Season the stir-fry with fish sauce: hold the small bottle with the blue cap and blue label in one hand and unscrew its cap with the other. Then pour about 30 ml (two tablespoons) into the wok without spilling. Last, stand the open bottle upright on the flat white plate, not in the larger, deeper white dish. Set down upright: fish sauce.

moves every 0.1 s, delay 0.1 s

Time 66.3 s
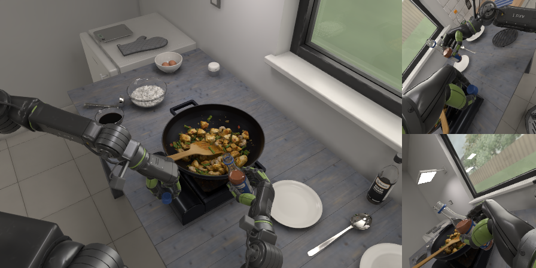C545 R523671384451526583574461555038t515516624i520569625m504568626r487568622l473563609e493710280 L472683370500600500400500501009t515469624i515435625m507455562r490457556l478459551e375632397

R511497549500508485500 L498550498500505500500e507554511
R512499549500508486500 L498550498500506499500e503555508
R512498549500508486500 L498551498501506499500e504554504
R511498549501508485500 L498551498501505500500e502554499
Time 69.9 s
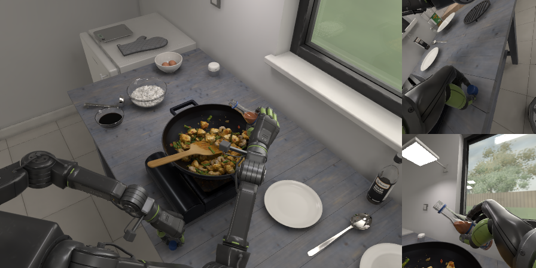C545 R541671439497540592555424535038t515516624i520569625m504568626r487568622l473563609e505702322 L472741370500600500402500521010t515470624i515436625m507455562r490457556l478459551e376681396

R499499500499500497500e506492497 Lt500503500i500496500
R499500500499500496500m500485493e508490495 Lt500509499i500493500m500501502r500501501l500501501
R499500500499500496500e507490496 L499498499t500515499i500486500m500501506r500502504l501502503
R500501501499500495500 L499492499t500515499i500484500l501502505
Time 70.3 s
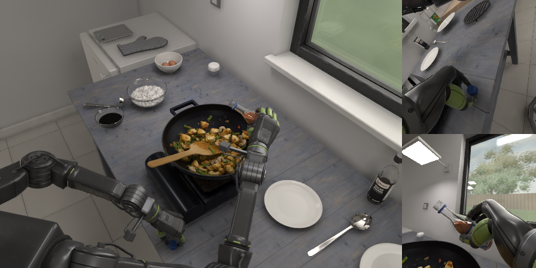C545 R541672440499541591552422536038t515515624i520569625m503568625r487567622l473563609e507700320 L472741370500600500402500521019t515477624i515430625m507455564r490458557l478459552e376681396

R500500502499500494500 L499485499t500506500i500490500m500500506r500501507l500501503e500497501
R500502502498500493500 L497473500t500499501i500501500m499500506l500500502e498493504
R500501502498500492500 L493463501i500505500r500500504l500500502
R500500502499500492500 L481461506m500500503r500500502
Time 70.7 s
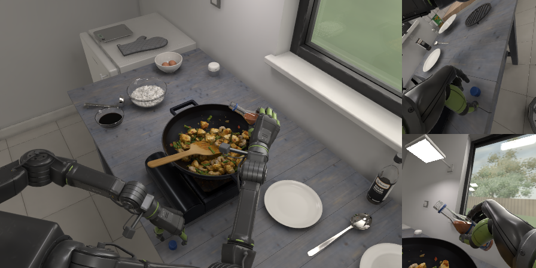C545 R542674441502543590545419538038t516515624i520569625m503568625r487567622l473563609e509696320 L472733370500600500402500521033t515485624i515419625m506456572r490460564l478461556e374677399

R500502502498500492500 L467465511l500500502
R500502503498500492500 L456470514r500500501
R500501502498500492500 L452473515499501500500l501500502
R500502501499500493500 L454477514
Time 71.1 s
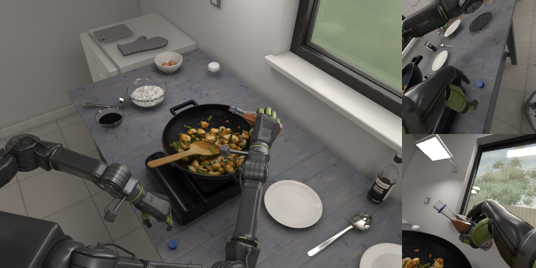C545 R544675443508545589535415540038t516515624i520569625m503568625r487567622l473563609e511692320 L457719375501600500402500521030t515484624i515422625m506456574r490460566l478461558e358669408

R500501501499500494500 L461481512
R500501501498500495500 L471486508
R500500500499500495500t503545484i500475492m502485495r501495499l500498500 L482491505
R500500500499500496500 L492496502
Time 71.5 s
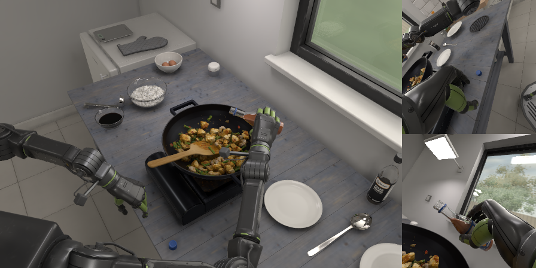C545 R544676444511546588527413542038t516515624i520569625m503568625r487567622l473563609e512690320 L442711380501600500402501521030t515484624i515422625m507456574r490460566l479461559e346666411

R500500500499500497500 L497498500
hold
R498498499500500499500m500485495l500498500
hold
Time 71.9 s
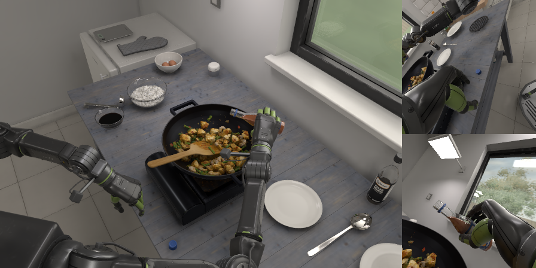C545 R545677444513547587524413543038t517515624i521568626m504567626r488567622l473561609e513688320 L441711380500600500402500522030t515484624i515422625m507456574r490460566l479461559e345665411

R497498499500500499500
hold
hold
hold
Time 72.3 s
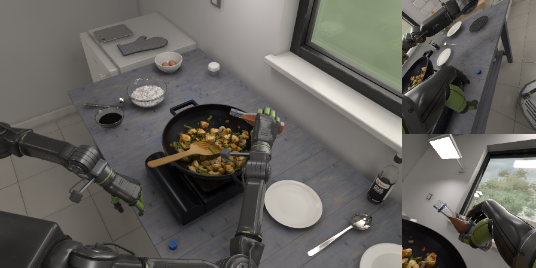C545 R545677444514547587524413543038t517515624i521568626m503567626r488566622l473560609e513688320 L441711380500600500402500521030t515484624i515422625m507456574r490460566l479461559e345665411

hold
hold
hold
hold
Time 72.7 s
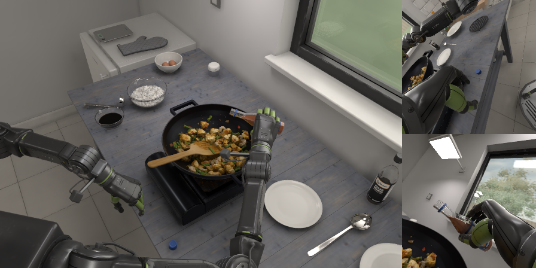C545 R545677444513547587524413543038t517515624i521568626m503567626r488566622l473560609e513688320 L441711380500600500402500521030t515484624i515422625m507456574r490460566l479461559e345665411

R498496499500500499500
R498495499500500497500
R498494498499500496500
R498495498499500496500t502547483i499474491m501484494r500495498l500498499
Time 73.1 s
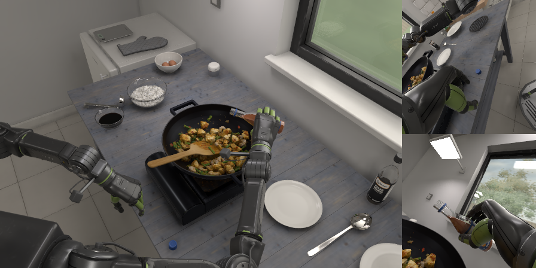C545 R545677444515547587521412543038t517515624i521568626m503567626r488566622l473560609e513687320 L441711380500600500402500522030t515484624i515422625m507456574r490460566l479461559e345665411

R498494498499500495500
R498494498499500495500
R498493498499500496500
R498495499499500496500 L498499499
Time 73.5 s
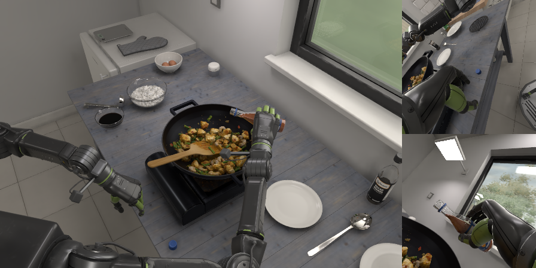C545 R546675444518547586516412545038t518515625i521568626m503566626r488565621l472559609e514685320 L441711380500600500402500522030t515484624i515422625m507456574r490460566l479461559e345665411

R498495499499500496500
R498494498500500496500
R497494498500500496500
R497495499499500496500
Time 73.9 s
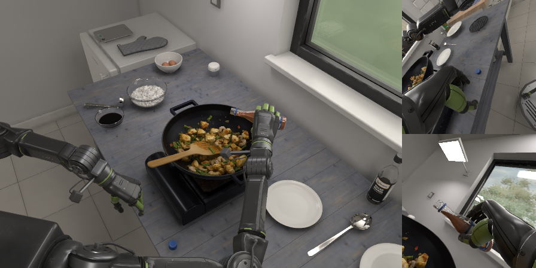C545 R546674444520547586511412545038t518515625i521568626m503566626r488565621l472559609e515684319 L441711380500600500402500522030t515484624i515422625m507456574r490460566l479461559e345665411

R497495499499500496500
R498495499499500497500
hold
R498496498500500499500
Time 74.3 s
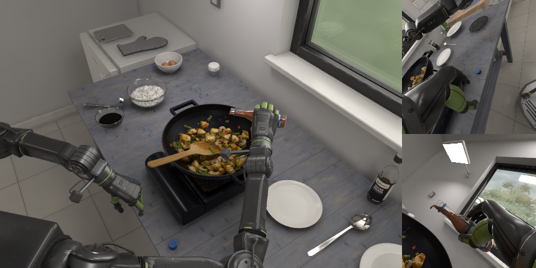C545 R546672444523547585507412547038t518515625i521568626m503566626r488565621l472559609e515682319 L441711380500600500402500522030t515484624i515422625m507456574r490460566l479461559e345665411

hold
R498497498500500499500
hold
hold
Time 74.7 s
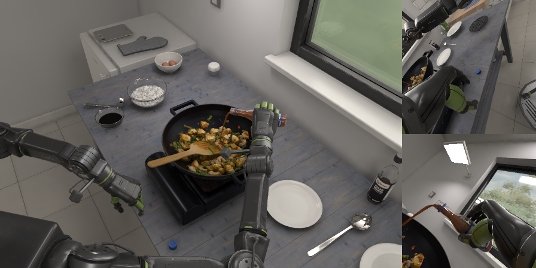C545 R546672444523547585506412547038t518515625i521568626m503566626r488565621l472559609e515682319 L441711380500600500402500521030t515484624i515422625m507456574r490460566l479461559e345665411

hold
hold
hold
hold
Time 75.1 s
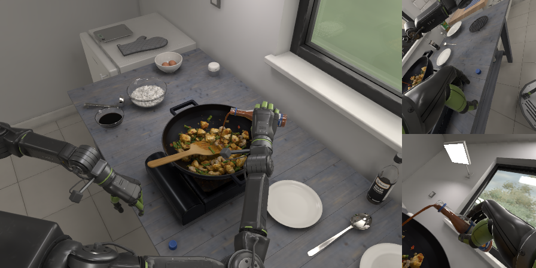C545 R546672444523547585506412547038t518515625i521568626m503566626r488565621l472559609e516682319 L441711380500600500402500522030t515484624i515422625m507456574r490460566l479461559e345665411

hold
hold
hold
hold
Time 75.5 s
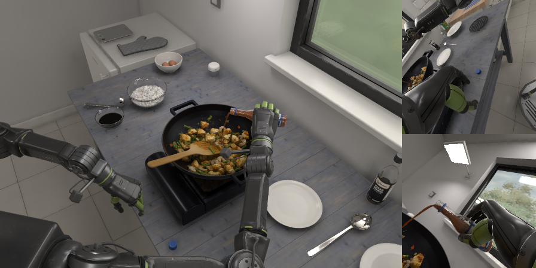C545 R546672444523547585506412547038t518515625i521568626m503566626r488565621l472559609e516682319 L441711380500600500402500522030t515484624i515422625m507456574r490460566l479461559e345665411

hold
hold
hold
R497499499
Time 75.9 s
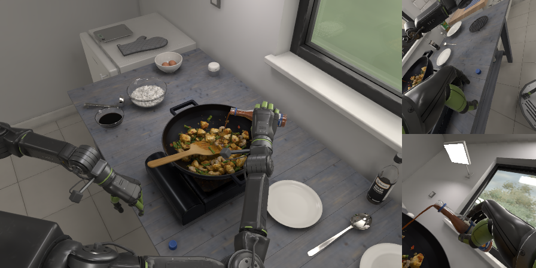C545 R546672444523547585506412547038t518515625i521568626m503566626r488565621l472559609e516682319 L441711380500600500402500522030t515484624i515422625m507456574r490460566l479461559e345665411

R498501499501500502500
R498503498501500505500
R498503498501500506500
R497502499502500505500
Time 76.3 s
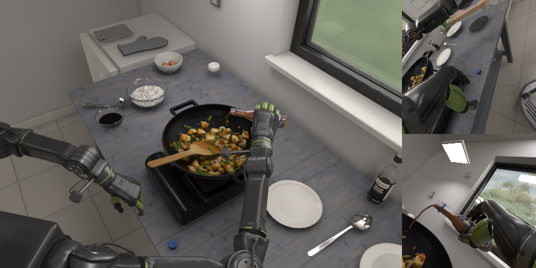C545 R546674444521547586510412546038t518515625i521568626m503566626r488565621l472559609e515684319 L441711380500600500402500522030t515484624i515422625m507456574r490460566l479461559e345665411

R498501499501500504500
R498501499501500503500
hold
hold
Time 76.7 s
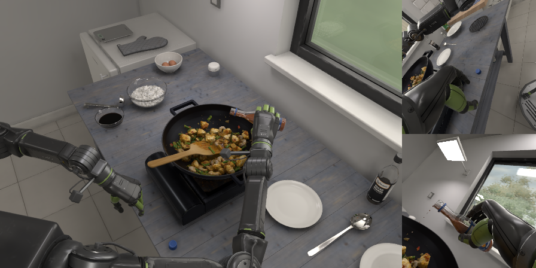C545 R546675444518547587515412544038t518515625i521568626m503566626r488565621l472559609e514686320 L441711380500600500402500522030t515484624i515422625m507456574r490460566l479461559e345665411

hold
hold
hold
hold
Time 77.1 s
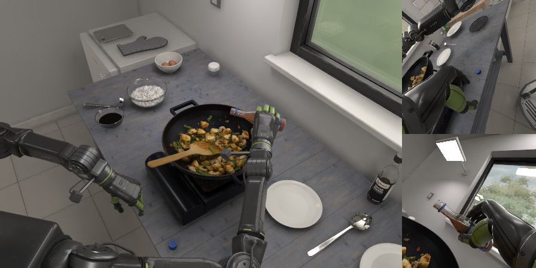C545 R546675444518547587515412544038t518515625i521568626m503566626r488565621l472559609e514686320 L441711380500600500402500522030t515484624i515422625m507456574r490460566l479461559e345665411

hold
hold
hold
hold
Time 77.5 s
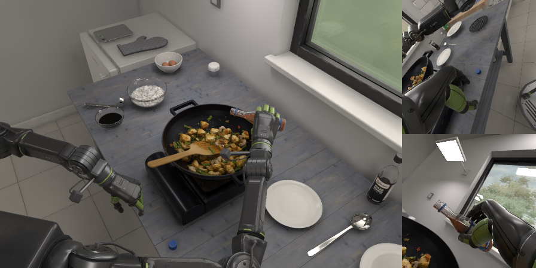C545 R546675444518547587515412544038t518515625i521568626m503566626r488565621l472559609e514686320 L441711380500600500402500522030t515484624i515422625m507456574r490460566l479461559e345665411

hold
hold
hold
hold
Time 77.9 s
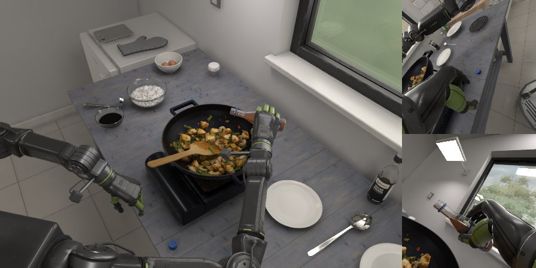C545 R546675444518547587515412544038t518515625i521568626m503566626r488565621l472559609e514686320 L441711380500600500402500522030t515484624i515422625m507456574r490460566l479461559e345665411

hold
hold
hold
hold
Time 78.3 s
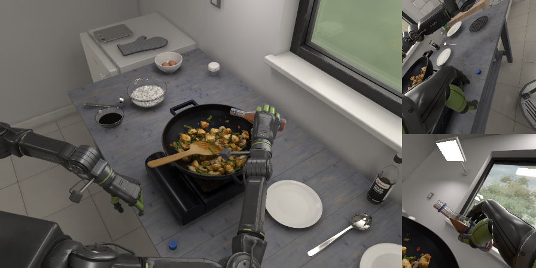C545 R546675444518547587515412544038t518515625i521568626m503566626r488565621l472559609e514686320 L441711380500600500402500522030t515484624i515422625m507456574r490460566l479461559e345665411

hold
hold
hold
hold
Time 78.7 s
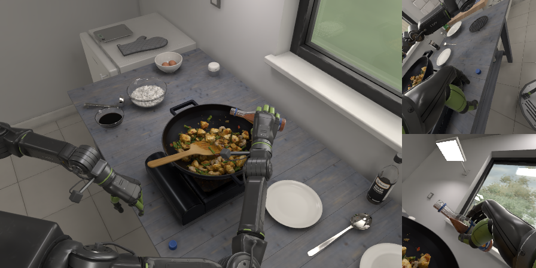C545 R546675444518547587515412544038t518515625i521568626m503566626r488565621l472559609e514686320 L441711380500600500402500522030t515484624i515422625m507456574r490460566l479461559e345665411

hold
hold
hold
hold
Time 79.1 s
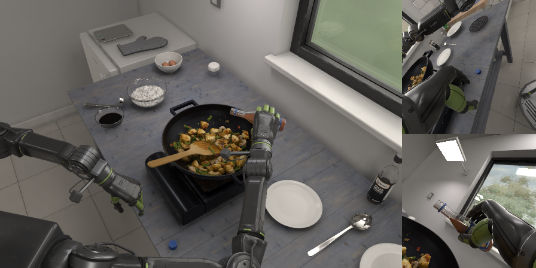C545 R546675444518547587515412544038t518515625i521568626m503566626r488565621l472559609e514686320 L441711380500600500402500522030t515484624i515422625m507456574r490460566l479461559e345665411

hold
hold
hold
hold
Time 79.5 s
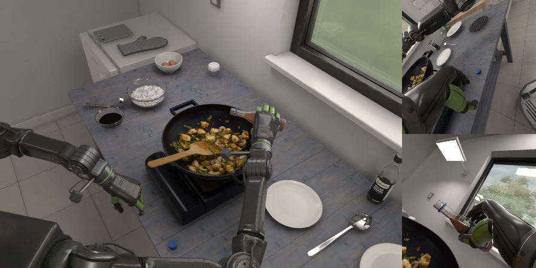C545 R546675444518547587515412544038t518515625i521568626m503566626r488565621l472559609e514686320 L441711380500600500402500522030t515484624i515422625m507456574r490460566l479461559e345665411

hold
hold
hold
hold
